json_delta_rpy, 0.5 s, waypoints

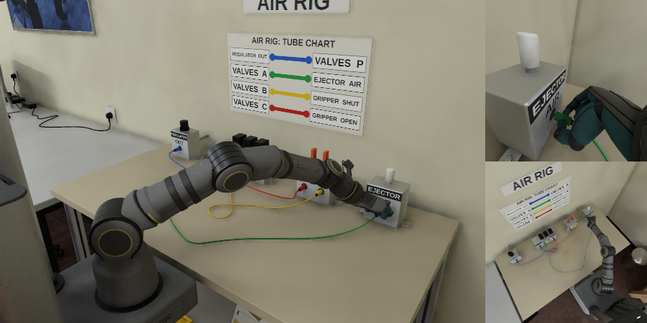R 650 -348 39, 60 -3 -80, -4 -100 0, 3, tips 14 26 91, 15 46 93, 6 37 53. Base. Camera -288 -627 602, 71 58 -40, 63 -78 -3

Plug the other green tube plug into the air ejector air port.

{"arm": {"position": {"x": 15.7, "y": 2.4, "z": 0.0}, "rotation": {"roll": 0.0, "pitch": -0.1, "yaw": 0.1}, "grip": 0.00, "thumb": {"thumb_x": 3.0, "thumb_y": 19.6, "thumb_z": -12.6}, "index": {"index_x": 6.1, "index_y": -22.4, "index_z": -19.3}, "middle": {"middle_x": 0.0, "middle_y": 0.0, "middle_z": -0.1}}, "base": {"forward": 0.1, "left": -0.1, "turn_left": 0.0}}
